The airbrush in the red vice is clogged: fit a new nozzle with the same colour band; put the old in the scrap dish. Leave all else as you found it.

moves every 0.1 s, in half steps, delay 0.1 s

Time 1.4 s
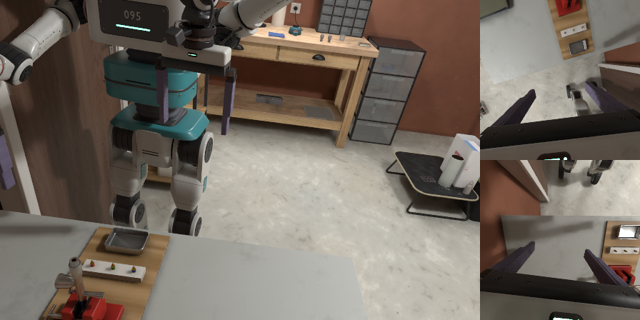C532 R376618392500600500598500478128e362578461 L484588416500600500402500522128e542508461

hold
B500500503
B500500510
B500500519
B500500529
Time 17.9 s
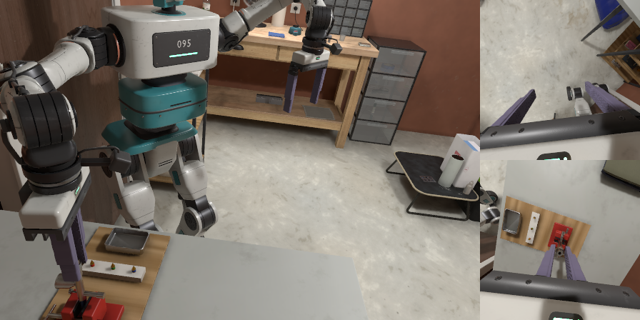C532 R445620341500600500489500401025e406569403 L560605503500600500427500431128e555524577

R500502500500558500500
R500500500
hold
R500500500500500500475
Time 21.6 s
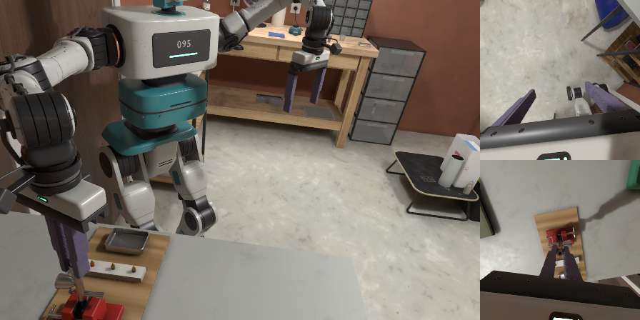C532 R445620341500600500405500532017e404566403 L560605503500600500427500431128e555525577

R500500500500406500510
R500500500500442500508
R500500500500480500500
hold
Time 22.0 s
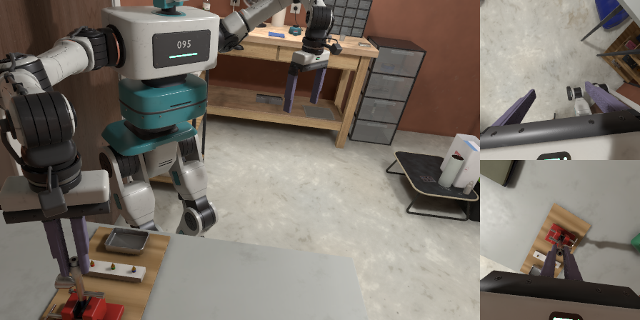C532 R445620341500600500405500468022e404566403 L560605503500600500427500431128e555525577

hold
hold
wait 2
R500500500500544500500
R500500500500588500500
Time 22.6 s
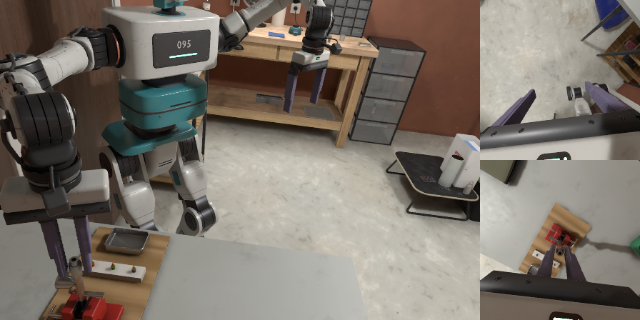C532 R445620341500600500405500468025e404566403 L560605503500600500427500431128e555525577

R500500500500600500500
R500500500500600500500e500494498
R500502500500602500500
R500500500500602500500
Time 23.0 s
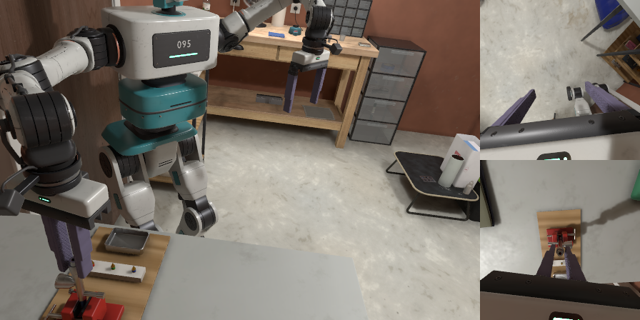C532 R445620341500600500408500538025e404566403 L560605503500600500427500431128e555525577

R500500500500602500500
R500500500500602500500
R500500500500602500500
R500500500500602500500
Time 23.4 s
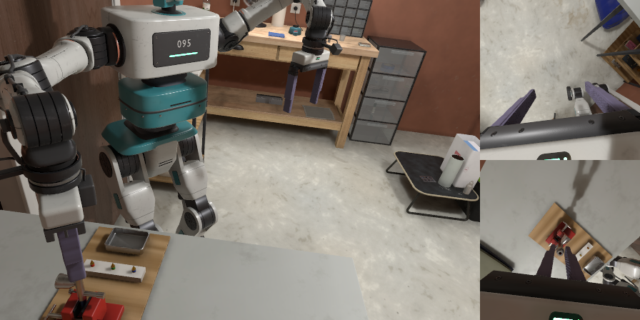C532 R445620341500600500462500593025e404567403 L560605503500600500427500431128e555525577

R500500502502602500500e501498502
R500500502502602500500
R500498500500602500500
R500500500500602500500
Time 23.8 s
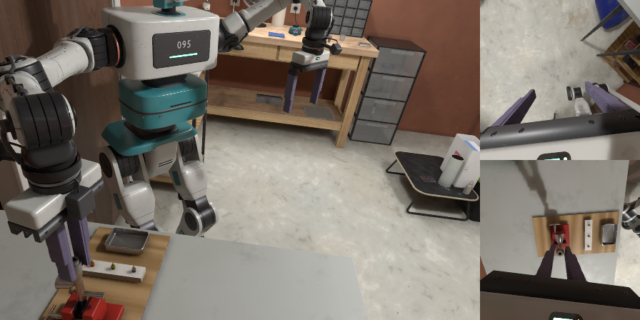C532 R445619342500600500548500588025e404567403 L560605503500600500427500431128e555526577

R500502500500602500500
R500500500500602500500e500500500
R500500500500602500500
R500500500500602500500
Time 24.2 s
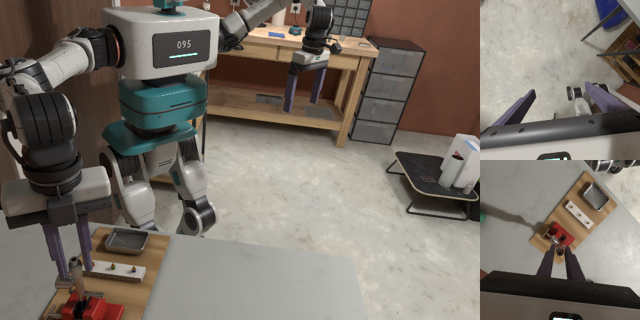C532 R445619342500600500596500528025e404567403 L560605503500600500427500431128e555525577

R500502500500600500500
R500500500500600500500e500498500
R500500500500602500500
R500500500500602500500
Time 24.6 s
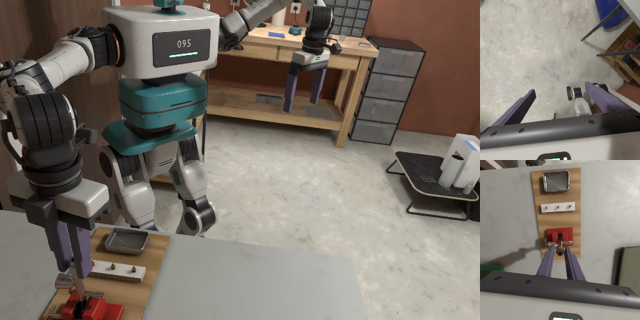C532 R445620341500600500592500462025e405568403 L560605503500600500427500431128e555525577

R502502500500602500500
R500500500500602500500
R500500500500602500500e496498499 Le498500500
R500500500500602500500
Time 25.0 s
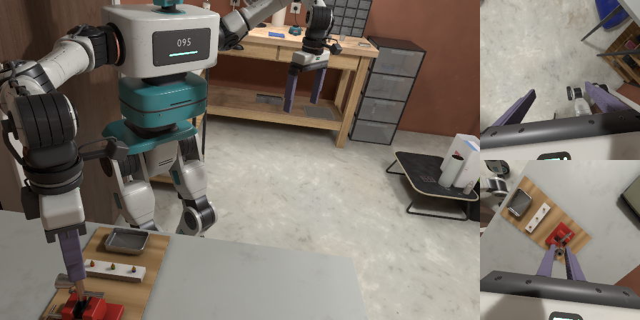C532 R445620342500600500538500407025e405569403 L560605503500600500427500431128e555524577

R500498500500602500500
R500500500500594500500
R500500500498558500500
R500500500498520500500
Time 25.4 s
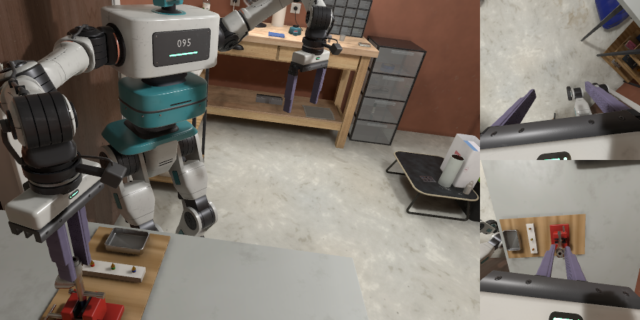C532 R445620342500600501463500407025e406569403 L560605503500600500427500431128e555524577

hold
R500500500500498500475
hold
hold
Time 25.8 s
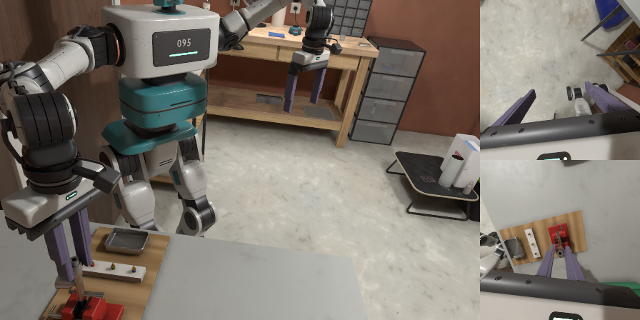C532 R445620342500600500455500410025e405569403 L560605503500600500427500431128e555524577

hold
hold
hold
R500500500500494500500
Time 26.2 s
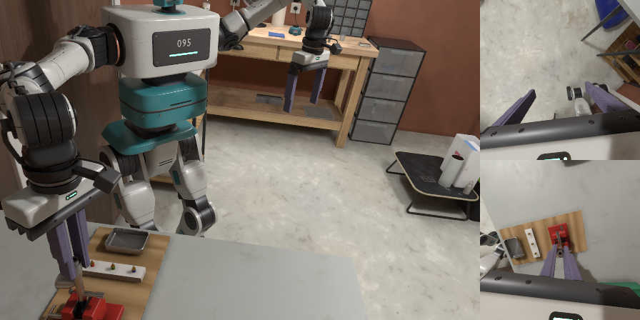C532 R445620342500600500456500410017e405569403 L560605503500600500427500431128e555524577

R500500500500458500500
R500500500500418500500
R500500500500400500500
R500500500500398500500e500490500 Le498500500
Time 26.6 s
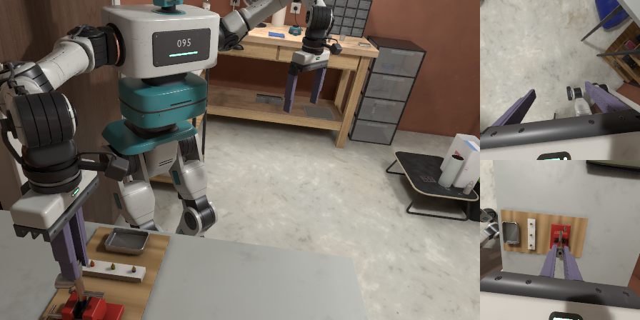C532 R445620342500600500507500400017e405569403 L560605503500600500427500431128e555524577

R500500500500398500500
R500500500500398500500
R500500500500398500500
R500500500500400500500
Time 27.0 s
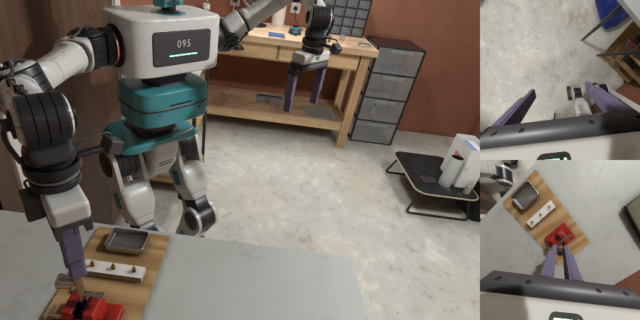C532 R445620341500600500575500434017e404568403 L560605503500600500427500431128e555524577

R500500500500400500500
R500500500500398500500
R500500500500398500500e500490502
R500500500500398500500
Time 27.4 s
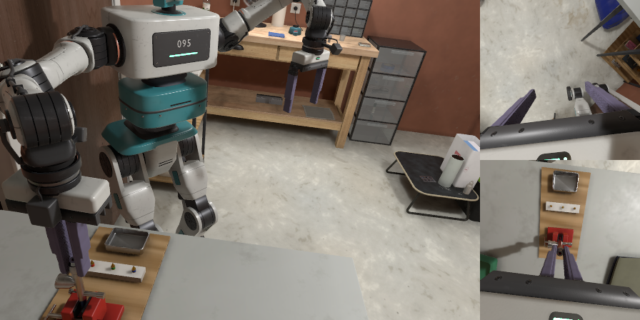C532 R445620341500600500600500496017e404568403 L560605503500600500427500431128e555524577

R500500500500398500500
R500500500500398500500
R500500500500398500500
R500500500500398500500
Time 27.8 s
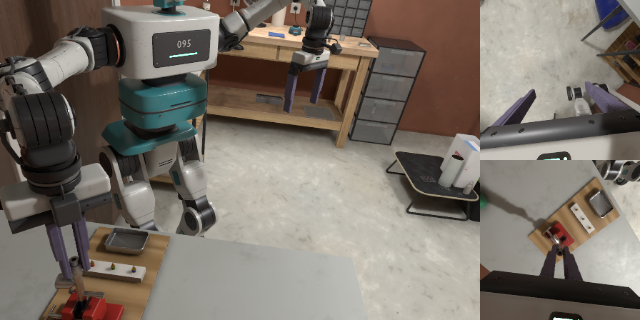C532 R445620342500600500566500575017e405567403 L560605503500600500427500431128e555525577

R500500500500398500500
R500500500500398500500e498492501
R500500500500398500500
R500500500500398500500
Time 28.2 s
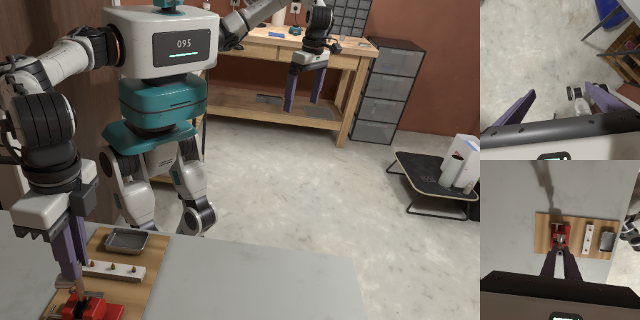C532 R445620342500600500494500600017e404566403 L560605503500600500427500431128e555524577

R500500500500398500500
R500500500500398500500
R500500500500398500500
R500500500500398500500
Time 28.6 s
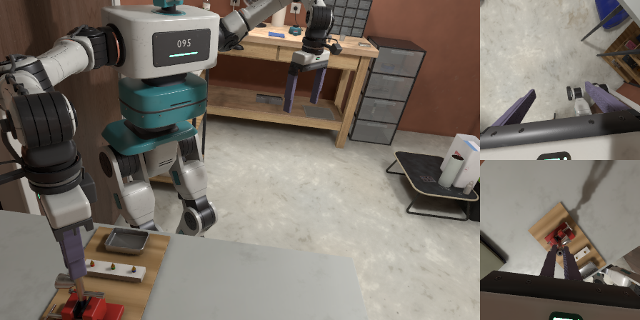C532 R445620342500600500432500573017e405566403 L560605503500600500427500431128e555524577

R500500500500398500500
R500500500500398500500e495496503
R500500500500398500500
R500500500500406500510
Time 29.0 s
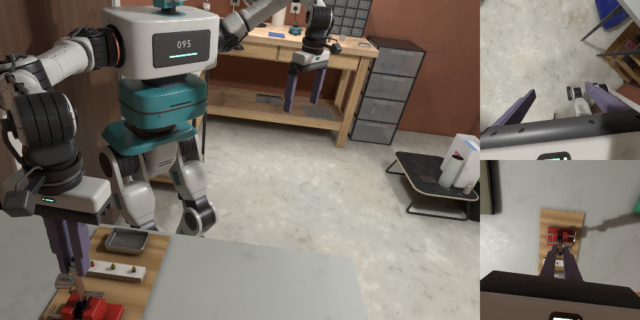C532 R445620342500600500400500493017e404566403 L560605503500600500428500431128e554525577

R500500500500442500508
hold
R500500500500498500500
R500500500500508500500
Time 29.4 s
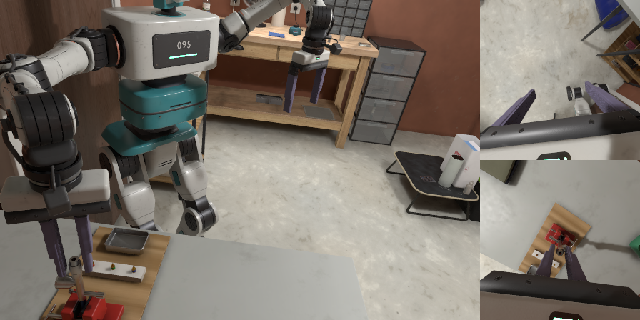C532 R445620342500600500405500468025e404566403 L560605503500600500427500431128e554525577

R500500500500544500500
R500500500500582500500e500496500
R500500500500598500500
R500500498500602500500
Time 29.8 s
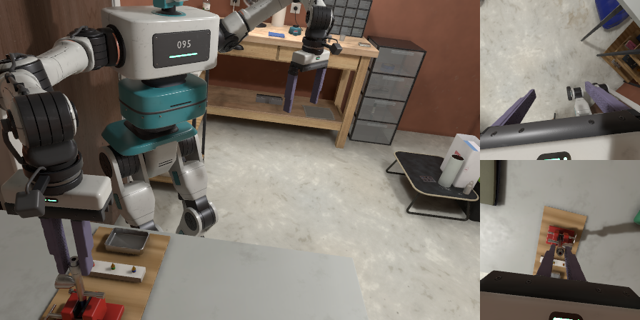C532 R445619342500600500401500510025e404566403 L560605503500600500427500431128e554525577

R500502500500602500500
R500500500500602500500
R500500500500602500500
R500500500500602500500e498498501
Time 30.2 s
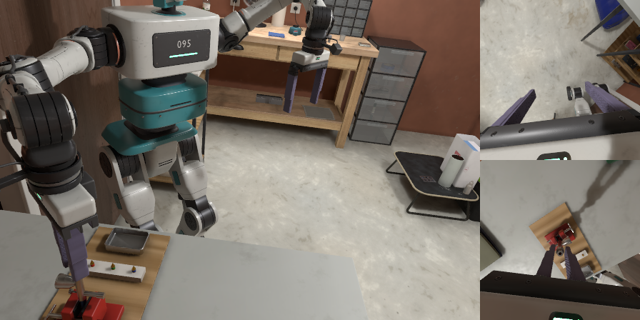C532 R445620341500600500445500583025e405567403 L560605503500600500427500431128e555525577

R500500500500602500500
R500500500500602500500
R500502500500602500500
R500500500500602500500
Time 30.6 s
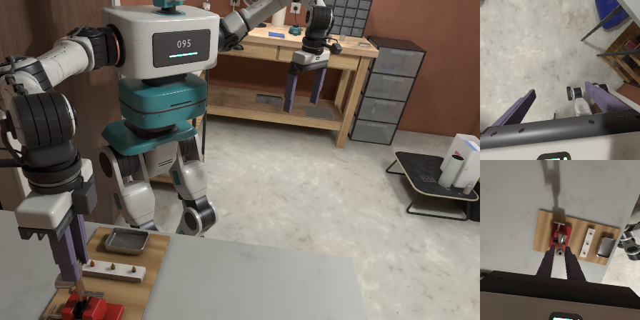C532 R445620341500600500520500598025e404567403 L560605503500600500427500431128e555525577

R500500502500602500500e498496500
R500500500500602500500
R500498500500602500500
R500500500500594500500
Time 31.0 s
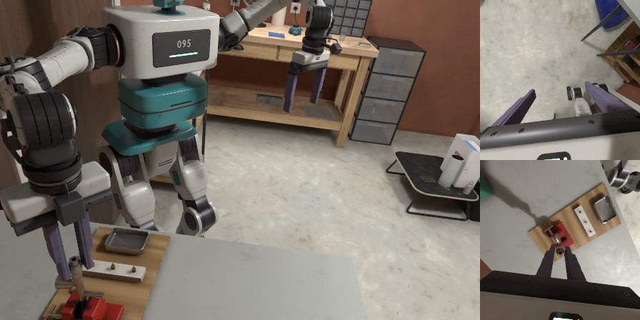C532 R445620341500600500578500563025e404567403 L560605503500600500427500431128e555525577

R500500500500558500500
hold
hold
R500502500500500498475
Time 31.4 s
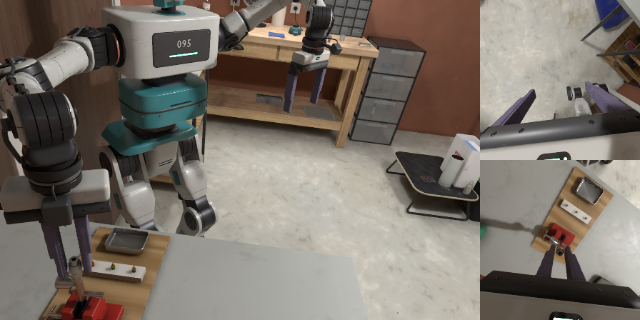C532 R445620341500600500595500532025e405567403 L560605503500600500427500431128e555525577

hold
R500500500500500500500
hold
hold
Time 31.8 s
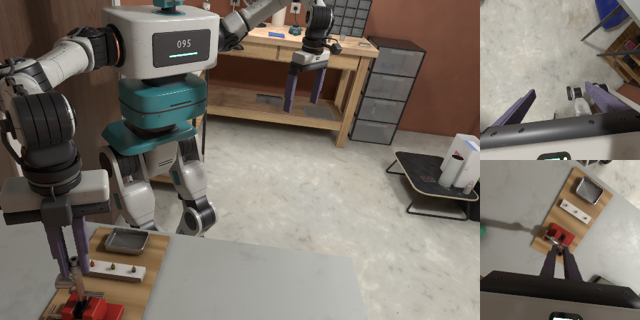C532 R445620341500600500595500532017e404567403 L560605503500600500427500431128e555525577

hold
R500498500500454500500
R500498500500410500500
R500498500500396500500
R500498500500396500500e500492502
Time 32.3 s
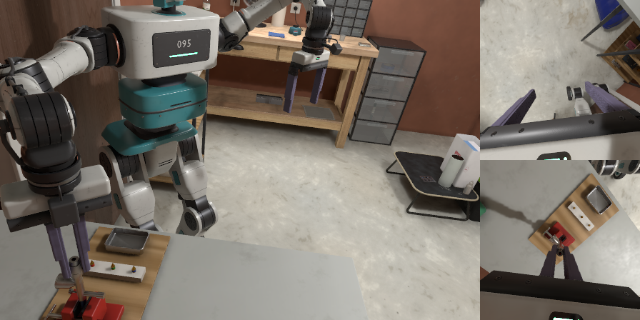C532 R445620341500600500579500562017e404567403 L560605503500600500427500431128e555525577

R500498500500396500500
R500498500500394500500
R500498500500394500500
R500496500498396500500
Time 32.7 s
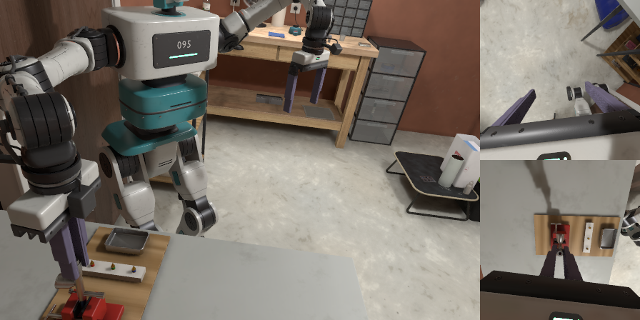C532 R445620342500600500499500600017e405567403 L560605503500600500427500431128e554525577

R500496500498396500500
R500496500500394500500e500488500
R500496500500394500500 Le504502501
R500496500500396500500
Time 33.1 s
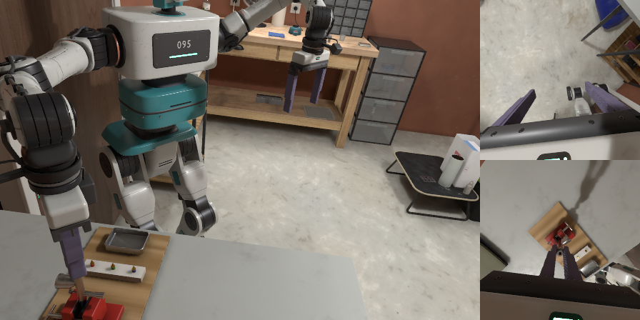C532 R445620342500600500435500576017e404566403 L560605503500600500427500431128e554525577

R500496500500396500500
R500496500500402500500
R500500500500440500500
R500500500500480500500
